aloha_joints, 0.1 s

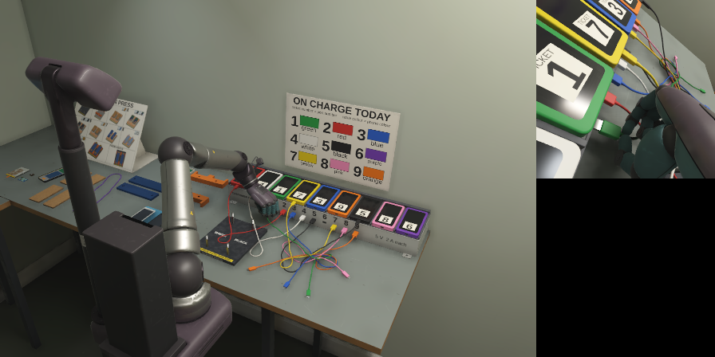R joints -38 55 -36 72 -10 71 113, 606 54 842, 2 -5 -100, -8 -100 5, 0, tips 17 38 106, 19 52 108, 7 44 71, -10 40 62, -21 40 57. Torso joints 594. Base. Camera -618 -636 1802, 76 43 -49, 49 -87 0
[-0.671, 0.967, -0.621, 1.264, -0.171, 1.233, 1.964, 0.00, 0.017, 0.038, 0.106, 0.019, 0.052, 0.108, 0.007, 0.044, 0.071, -0.010, 0.040, 0.062, -0.021, 0.040, 0.057, 0.594, 0.000, 0.000, 0.000]

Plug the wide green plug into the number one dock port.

[-0.658, 1.005, -0.626, 1.199, -0.164, 1.279, 1.985, 0.00, 0.018, 0.042, 0.104, 0.020, 0.049, 0.106, 0.006, 0.044, 0.070, -0.010, 0.040, 0.062, -0.021, 0.040, 0.057, 0.594, 0.000, 0.000, 0.000]
